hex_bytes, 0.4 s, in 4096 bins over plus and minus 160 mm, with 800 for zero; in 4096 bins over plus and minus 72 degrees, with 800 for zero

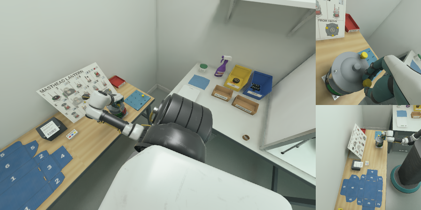R -275 583 422, 0 100 0, 17 0 98, 12, tips 7 33 123, 24 57 124, 7 63 125, -10 43 56, -22 42 51. Base. Head -69 54. Camera 1553, 0 81 59, 100 0 0

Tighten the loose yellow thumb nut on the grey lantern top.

7DE86C6DA7FE8057E7D887426EA85281A8538178118CD850800800800800800800800800800800800
